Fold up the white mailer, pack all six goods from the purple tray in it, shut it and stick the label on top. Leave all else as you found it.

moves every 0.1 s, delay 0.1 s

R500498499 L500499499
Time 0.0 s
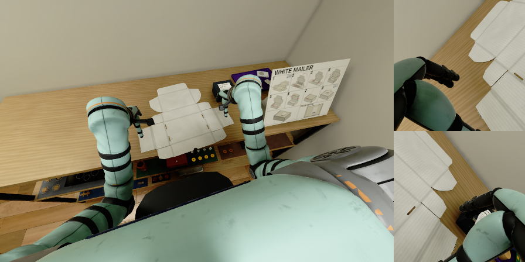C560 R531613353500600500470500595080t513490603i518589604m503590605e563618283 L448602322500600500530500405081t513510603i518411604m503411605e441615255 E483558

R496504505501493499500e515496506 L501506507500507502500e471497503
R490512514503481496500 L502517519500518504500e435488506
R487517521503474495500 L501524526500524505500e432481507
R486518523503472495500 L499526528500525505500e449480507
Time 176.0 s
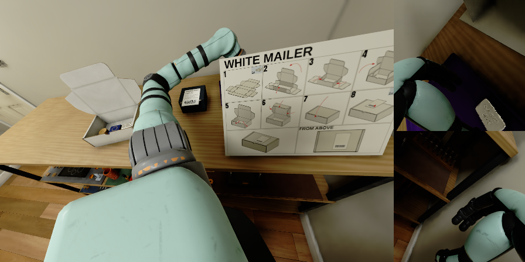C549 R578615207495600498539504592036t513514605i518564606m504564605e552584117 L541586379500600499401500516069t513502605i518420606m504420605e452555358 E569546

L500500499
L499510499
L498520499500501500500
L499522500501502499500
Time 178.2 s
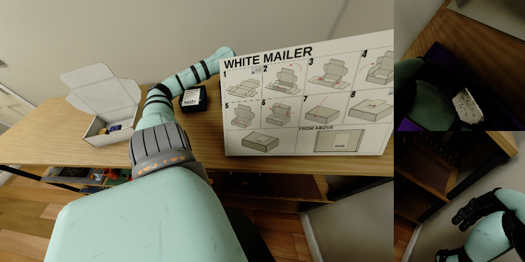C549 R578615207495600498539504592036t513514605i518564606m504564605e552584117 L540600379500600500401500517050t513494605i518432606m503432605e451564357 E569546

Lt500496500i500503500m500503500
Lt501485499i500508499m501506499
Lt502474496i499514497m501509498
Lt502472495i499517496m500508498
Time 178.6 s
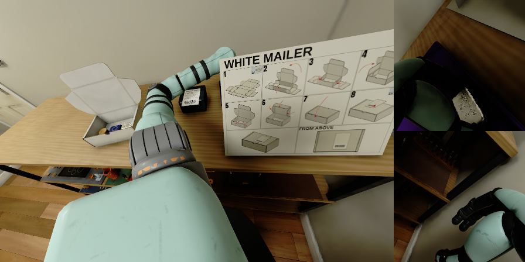C549 R578615207495600498539504592036t513514605i518564606m504564605e552584117 L540600379500600500401500517046t513492605i518433606m504433605e451564357 E569546

L499497499t502472494i499519496m500511498
L499489498
L499478498i500519496
L497466499t501472494
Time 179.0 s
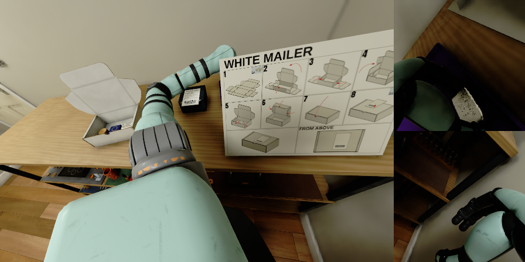C549 R578615207495600498539504592036t513514605i518564606m504564605e552584116 L540598378500600500401500517045t513491605i517434605m503434605e451563357 E569546

L491459498500501500500
L477458497500502500500
L464459496500502500500
L454461495500502501500
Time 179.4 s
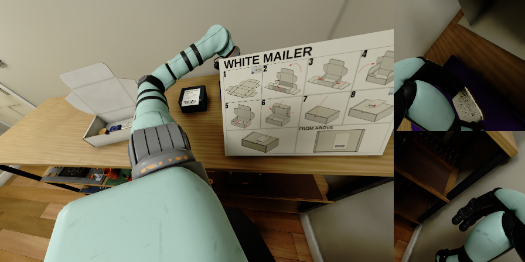C549 R578615207495600498539504592036t513514605i518564606m504564605e552584117 L533581378501600500402501519045t513491605i518434605m504434606e447555357 E569546

L448464494500502501500
L446470494499499501500
L444476495499496501500
L442484495499492501500
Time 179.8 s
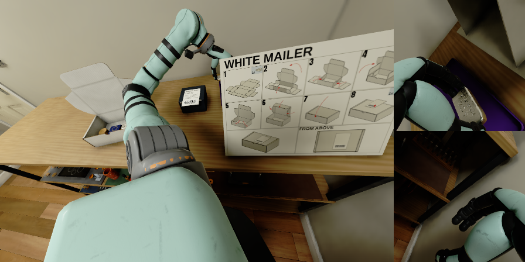C549 R578615207495600498539504592036t513514605i518564606m504564605e552584117 L511567376501600500402501518045t513491605i518434605m504434606e435556351 E569546

L440492495500488501500
L438499495500483501500e464515466
L437505495499480501500e465516461
L436509495499478501500e468517457
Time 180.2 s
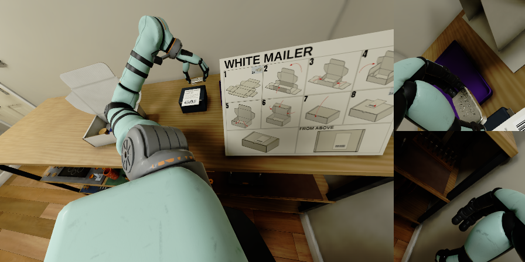C549 R578615207495600498539504592036t513514605i518564606m504564605e552584117 L485565374501600501400501497045t513491605i518434605m504434606e419561338 E569546

L436510495499477501500e472515455
L436510494499477501500e475512453
L435510494499477501500e480510455
L436509493499476501500e485510457
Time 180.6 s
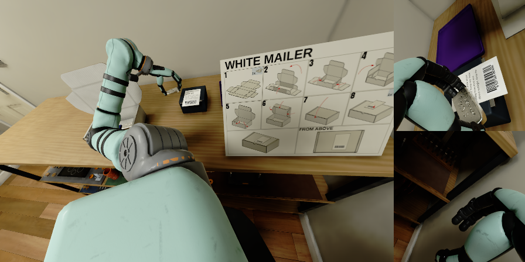C549 R579615207495600498539504592036t513514605i518564606m504564605e553584117 L457570372501600500407501463045t513491605i518434605m504434606e407569318 E569546

L437507492500474501500e489509459
L436506490500472501500e492509460
L435506489499471501500t503472494m500511497e494506463
L435504488499470501500e496504466
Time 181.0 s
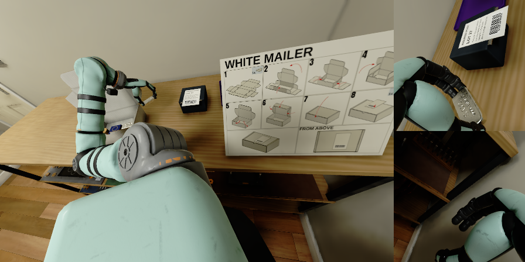C549 R578615207495600498539504592036t513514605i518564606m504564605e553584117 L429574369501600500429501430045t513491605i518434605m504434606e402574300 E569546

L436503487500469501500e498503469
L436502486500468501500e499502473
L436503485500468500500e500502477
L438504486500469500500e501503483
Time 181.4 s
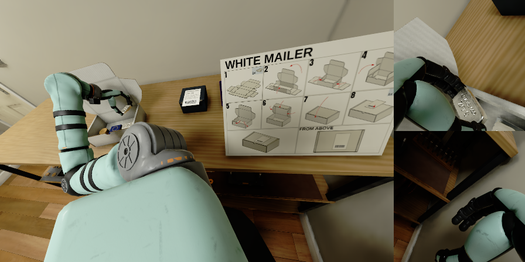C549 R579615207495600498539503592036t513514605i518564606m504564605e553584117 L401576364501600500469501405045t514491605i518434605m503434605e401575287 E569546

L442506487499470501500e502504489
L455514490499476501500
L469523493500484501500
L484532496500492501500
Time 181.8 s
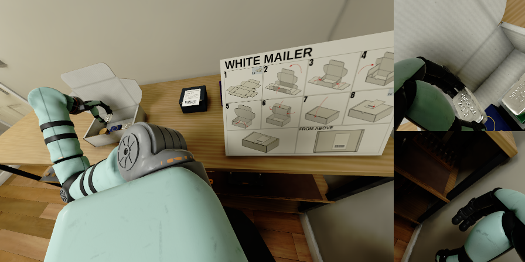C549 R579615207495600498539503592036t513514605i518564606m504564605e553584117 L380581359501600500507500400045t514491605i518434605m503434605e402577282 E569546

L495535498e515528500
L499528499500499501500
L500517500
L500507500
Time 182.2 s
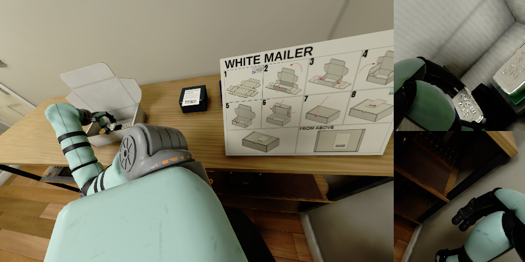C549 R578615207495600498539504592036t513514605i518564606m504564605e553584117 L376594358501600500512500401045t514491605i518434605m503434605e407587281 E569546

hold
hold
hold
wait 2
L500499500t500472494
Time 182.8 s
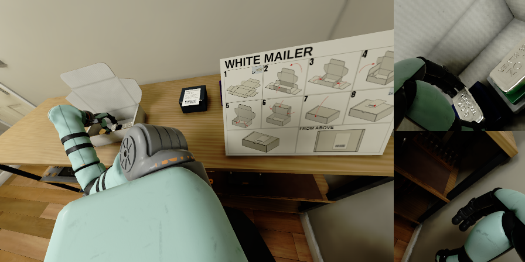C549 R578615207495600498539503592036t513514605i518564606m504564605e553584117 L377595358500600500512500401045t514491605i518434605m503434605e408589281 E569546

hold
hold
L500499500t501478496i499514497m500508498
Lt501493500i500505500m500503500
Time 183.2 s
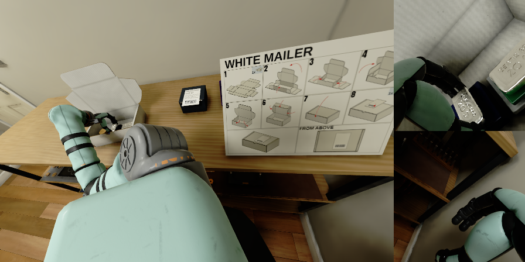C549 R578615207495600498539503592036t513514605i518564606m504564605e553584117 L377595358500600500512500401045t513492604i518434605m503434605e408589281 E569546

Lt501500500i500499500m500499500
Lt501501500i500498500
Lt500501500i500498500m500498500
Lt500502500i500498500m500498500
Lt500504500i500495500m500494500
Lt500505500i500492500m500492500
Lt500503500i500494500
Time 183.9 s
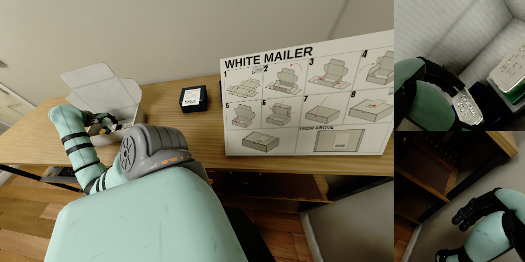C549 R578615207495600498539503592036t513514605i518564606m504564605e553584117 L377595358500600500512500401055t513496605i518429605m503429605e408589281 E569546

Lt500501500
hold
L500498500t500499500
L500496500
L499491500
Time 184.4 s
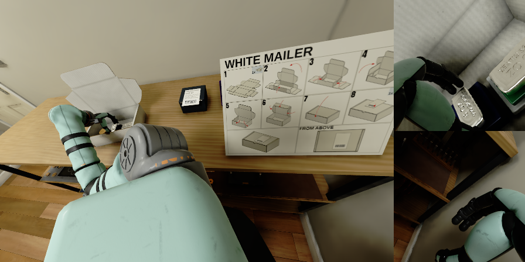C549 R578615207495600498539503592036t513514605i518564606m504564605e553584117 L377595358500600500512500401061t513498605i518424605m503424605e408589281 E569546

L499483500
L500467499e488479500
L503454499500502500500e484470502
L515456500500507500500
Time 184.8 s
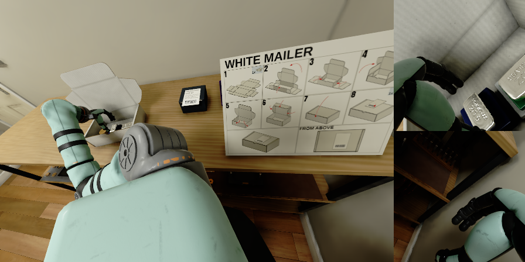C549 R579615207495600498539503592036t513514605i518564606m504564605e553584117 L377587358500600500512500401061t513498605i518424605m503424605e405583281 E569546

L530464500500513500500
L544475500500520500500
L555485500500525499500e497492500
L559489500500526499500e498495504
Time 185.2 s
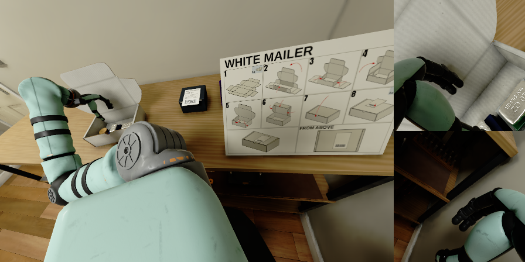C549 R578615207495600498539503592036t513514605i518564606m504564605e553584117 L389571358499600500493500400061t513498605i518424605m503424605e399571280 E569546

L560490500500527499500e498495508
L560490500500528499500e497492512
L560489500500528499500e497490517
L560489500500527499500e498490523
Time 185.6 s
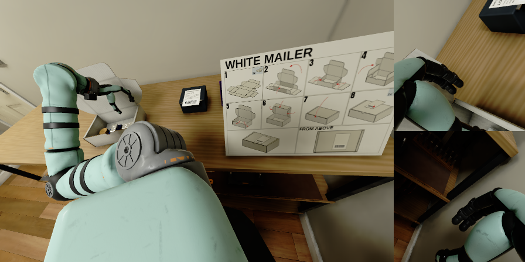C549 R579616207495600498539503592036t513514605i518564606m504564605e553585117 L416568359499600501454500411061t513498605i518424605m503424605e399569283 E569546

L560489500500527498500e500493529
L560488500499527498500e502490537
L560489500499527499500e505489542
L560489500500527499500
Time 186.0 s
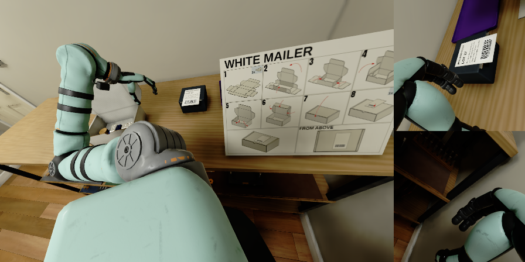C549 R578615207495600498539503592036t513514605i518564606m504564605e553584117 L442562359499600500422499437061t513498605i518424605m503424605e398564296 E569546

L556490500501525499500
L534492500501516499500
L511496499500506498500
hold
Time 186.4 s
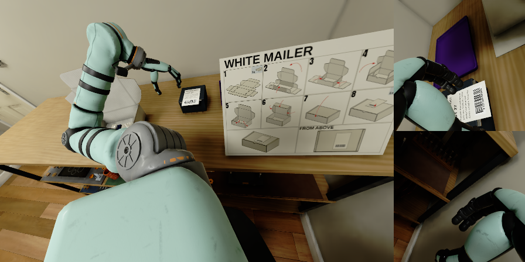C549 R578615207495600498539504592036t513514605i518564606m504564605e552584117 L464559359499600500406499467061t513498605i518424605m503424605e401558312 E569546

hold
hold
hold
R500498500e503493499 L500499500
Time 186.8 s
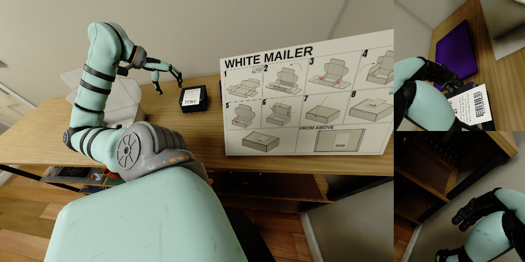C549 R578615207495600498539503592036t513514605i518564606m504564605e553584117 L464559359500600500405500467061t513498605i518424605m503424605e402559312 E569546

R499495500e506484497 L500499500
R499492499e506478496 Le500502502
R499489499e505476496 L499500499e500501501
R499487499e504474497 Le499499500
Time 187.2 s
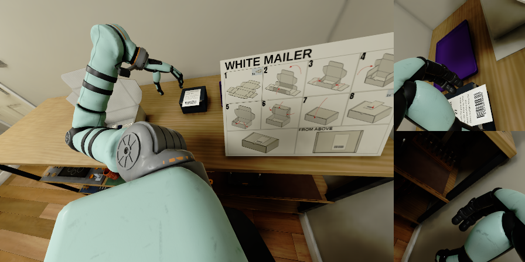C549 R579615207495600498539504592036t513514605i518564606m504564605e555580116 L465560359500600500405500467061t513498605i518424605m503424605e402561313 E569546

R499485499e503473498 Le499499500
R499483500e501473499 Le499498500
R499482500e501472499 Le499498499
R500480499e501472499 Le500498498
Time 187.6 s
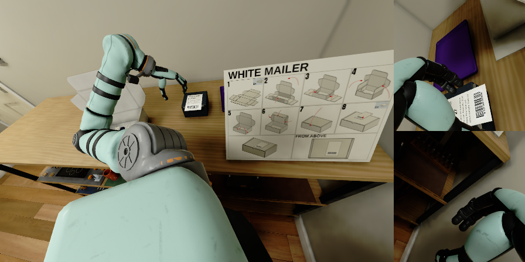C549 R583616209495600498539504592036t513514605i518564606m504564605e560575116 L469567361500600500405500468061t513498605i518424605m503424605e406567315 E569546

R500480499e501472499 Le501498498
R500478500e501471500 Le501498497
R499478500e500472500 Le502498497
R499479499e499473500 Le502498496
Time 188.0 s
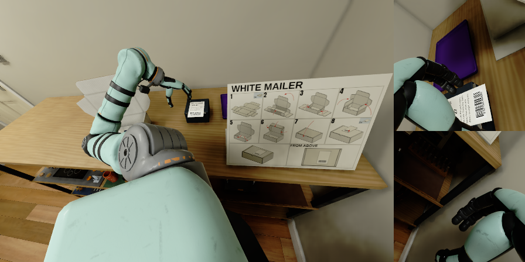C548 R588617211495600498540503592036t513514605i518564606m504564605e566572118 L475577363501600500405500468061t513498605i518424605m503424605e411576316 E569546

R499479499e499474500 Le503498496
R500480499e500475500 Le503498495
R500481500e500477501 Le504498495
R500482500e499478501 Le505497495
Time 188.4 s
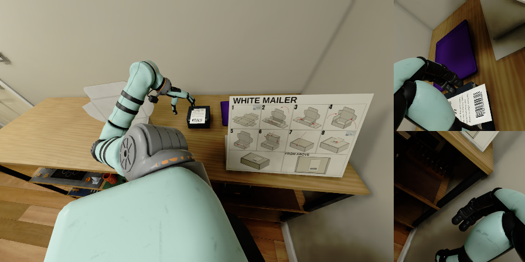C548 R592617212495600498540504592036t513514605i518564606m504564605e570569120 L479587365501600500405500468061t513498605i518424605m503424605e417585316 E569546

R500485500e499480501 L500497500e505497495
R500487499e500483501 Le504498495
R500489499e500485500 Le503499496
R500491500e501488500 Le502498497
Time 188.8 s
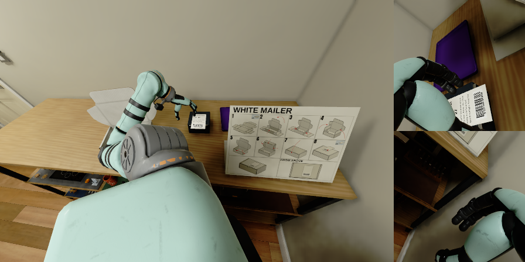C547 R596619213495600498540504592036t513514605i518564606m504564605e573569121 L483595366501600500405501468061t513498605i518424605m503424605e423592315 E569546

R500494500e501492501
R500497500e502494501
hold
hold
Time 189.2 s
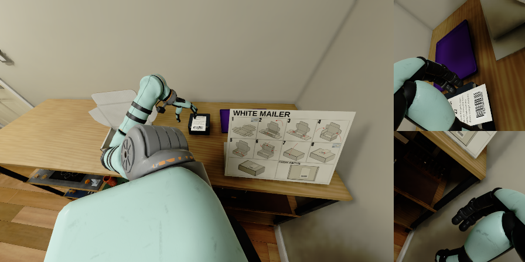C547 R597620214495600498540504592036t513514605i518564606m504564605e574567122 L484598367500600500405500468061t513498605i518424605m503424605e425594314 E569546

hold
L499498499 B498501502
B493504512
B486509527
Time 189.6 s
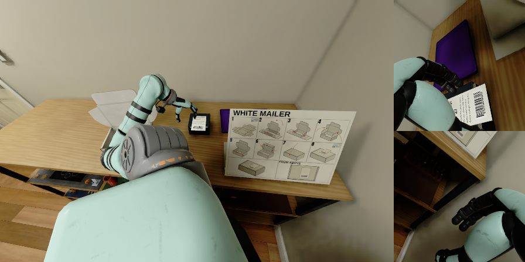C547 R596620214495600498540504592036t513514605i518564606m504564605e574567122 L484597366500600500405500468061t513498605i518424605m503424605e424594314 E569546

B479513542
B472516553
B467518562
B464520568
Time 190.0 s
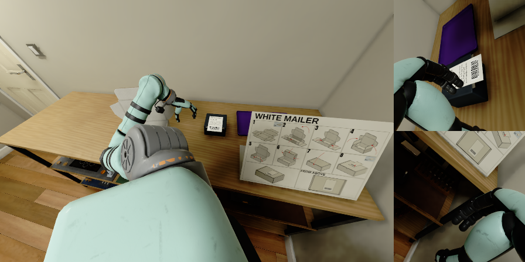C547 R596620214495600498540504592036t513514605i518564606m504564605e573567122 L483597366500600500405500468061t513498605i518424605m503424605e423594314 E569546

B464521569
B465520567
B467518562
B472516554
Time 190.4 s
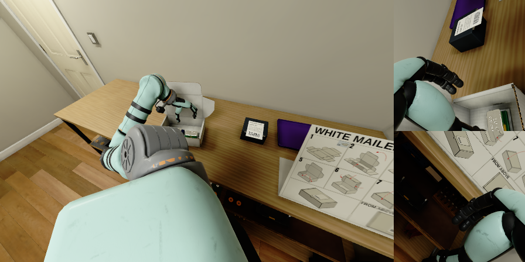C547 R597619214495600498540504592036t513514605i518564606m504564605e575567121 L484598366501600500405501468061t513498605i518424605m503424605e425594314 E569546

B478513542
B485509528
R503500499500500501500 L504498499 B493504513
B499502507
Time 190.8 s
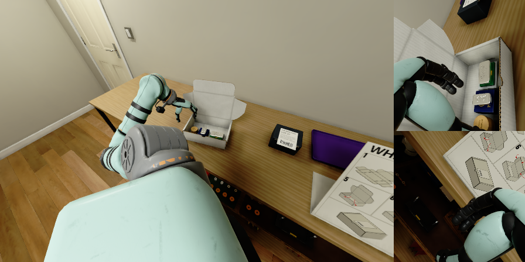C547 R597619214496600498540503592036t513514605i518564606m504564605e576567121 L484597366501600500405501468061t513498605i518424605m503424605e426594314 E569546

B501503513
R502500500 B501506523
B500509534
B500511544
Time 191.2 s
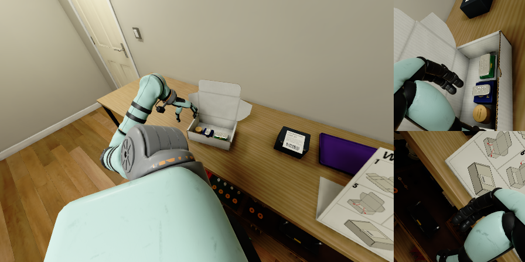C547 R596620214494600498540504592036t513514605i518564606m504564605e573567123 L483597367500600500405500468061t513498605i518424605m503424605e423594315 E569546

B500514553
B499516560
B499517567
B499518572
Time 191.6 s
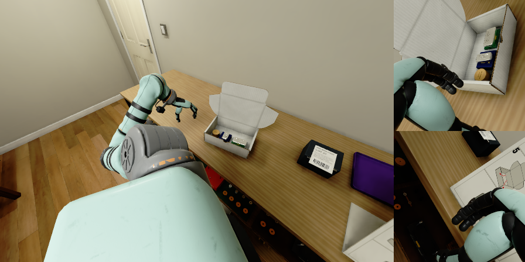C547 R597619214495600498540504592036t513514605i518564606m504564605e575567122 L484597366500600500405500468061t513498605i518424605m503424605e424594314 E569546

B499519575
B499520576
B499520577
B499519575
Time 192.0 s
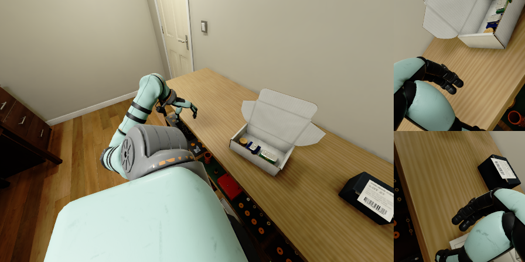C547 R596619214495600498540504592036t513514605i518564606m504564605e574567122 L484597366500600500405500468061t513498605i518424605m503424605e424594314 E569546

B500519572
B500518567
B499516561
B499513553
